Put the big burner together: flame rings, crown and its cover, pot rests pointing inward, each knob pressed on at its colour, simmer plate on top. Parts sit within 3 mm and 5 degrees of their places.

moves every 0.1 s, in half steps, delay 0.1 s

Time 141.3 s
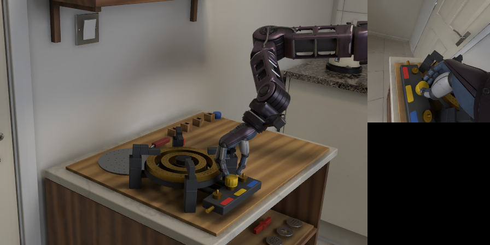C521 R538630517502599486401500486014t513526604i520553606m505552606r492534555l482533550e566566592

R503500497520500503500t500503500i500497500m500497500
Rt500501499i500499500m500499500
R503504500t500508497i499496499m500496498r500500499l500500499
R502510501t500502500i500499500m500499500r500500501l500501500
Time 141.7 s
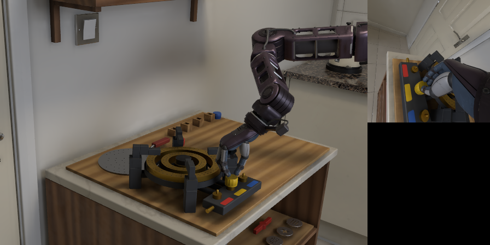C521 R538631517500600498401500486008t513529604i520550605m505550605r492534555l482533550e565567587

R501516498t500508498i500496499m500495499r500500499l500500499
R501516498t501513495i499494497m499494497r500500497l500500498
R503520500t502516493i499492497m499493496r500500497
R503522500t501510496i499495499m500496498l501500498
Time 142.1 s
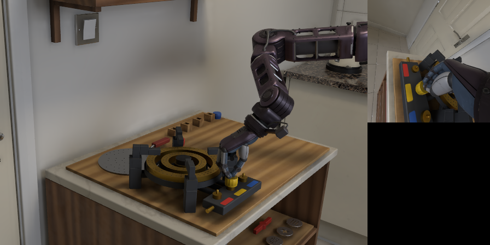C521 R537632517499600497401499486000t513538601i519545603m505544603r492534553l482533548e565568586

R503522503r500500498l501501498
Ri499496499r500500498
Rt501506498i500498500m500498500r500500498l500500498
Rt501502499i500499500m500500501r500500498l500500498
Rt501500500i500501501m500502501r500500498
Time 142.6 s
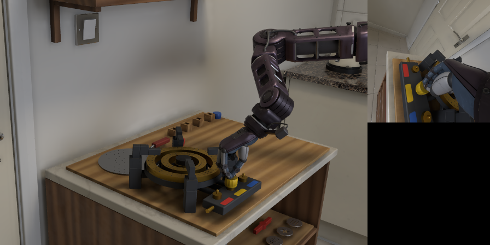C521 R537633517499600496401498486000t513538601i519543603m505543603r492534550l482533546e565568586

Rt500498501i500502501r500501498l500501498
R504512501t500498501i500503501m500503501r500501499l500500499
R503492503t500494502i501505502m500505502r500500502l500500501
R503466515498506496500t500484503i501513502m500513502r500499505l500499503
R503436538488514498500t500478502i501520501m500520501l500499506
